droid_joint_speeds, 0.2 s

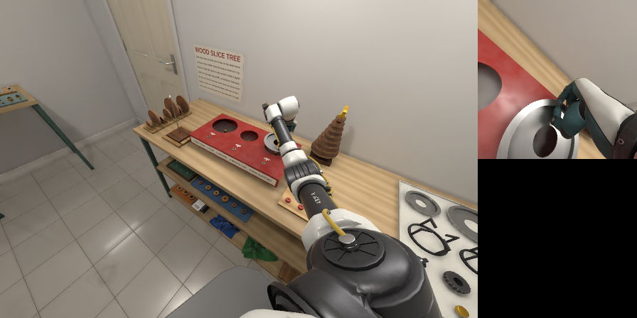R joints 47 41 56 8 -81 39, 517 -652 104, -6 7 -100, 45 -89 -9, 0, tips 18 38 104, 19 51 108, 6 45 62, -10 42 56, -22 42 51. Torso joints 308. Base. Head -36 41. Camera 91 -55 611, 57 -43 -70, -58 -81 3

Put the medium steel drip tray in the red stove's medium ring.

[-0.12, -0.05, -0.09, -0.01, 0.20, 0.07, 1.00, 0.000, 0.000, 0.000, 0.000, 0.000, 0.000, 0.000, 0.000, 0.000, 0.000, 0.000, 0.000, 0.000, 0.000, 0.000, 0.000, 0.000, 0.000, 0.00, 0.00, 0.00]
